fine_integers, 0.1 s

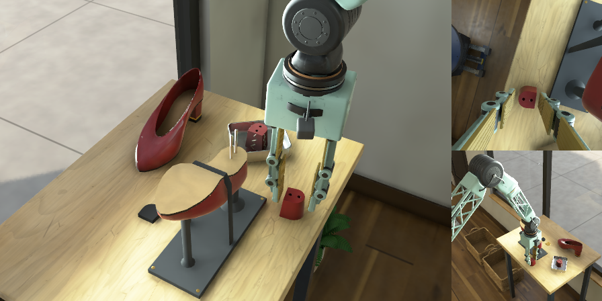R 777 23 854, 0 0 -100, 99 17 0, 51. Camera 591 616 1493, 36 -65 -67, -87 -49 1
77662,2297,85410,-20271,-23957,-17,5143

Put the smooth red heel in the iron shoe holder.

77669,2306,85205,-20282,-23971,-44,1144
